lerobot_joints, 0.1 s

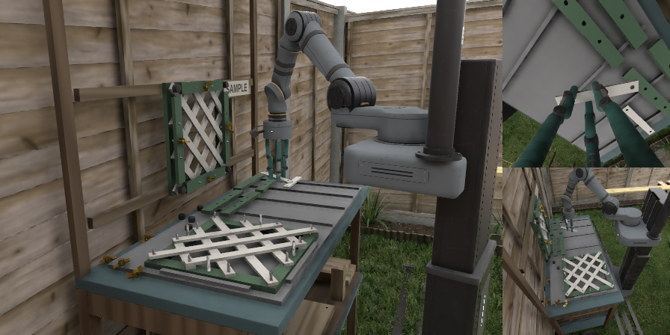R joints 5 16 39 115 -8 29 53, 536 -137 108, 0 -1 -100, 99 16 0, 35. Torso joints 863. Base. Camera -268 1095 476, 58 -78 -22, -80 -60 -1
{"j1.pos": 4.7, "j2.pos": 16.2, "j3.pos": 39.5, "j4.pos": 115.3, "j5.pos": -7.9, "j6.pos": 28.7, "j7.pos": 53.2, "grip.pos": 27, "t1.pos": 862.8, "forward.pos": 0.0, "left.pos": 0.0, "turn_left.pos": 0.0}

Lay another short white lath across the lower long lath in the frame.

{"j1.pos": 2.2, "j2.pos": 14.0, "j3.pos": 38.0, "j4.pos": 119.1, "j5.pos": -7.2, "j6.pos": 26.6, "j7.pos": 48.9, "grip.pos": 0, "t1.pos": 862.8, "forward.pos": 0.0, "left.pos": 0.0, "turn_left.pos": 0.0}
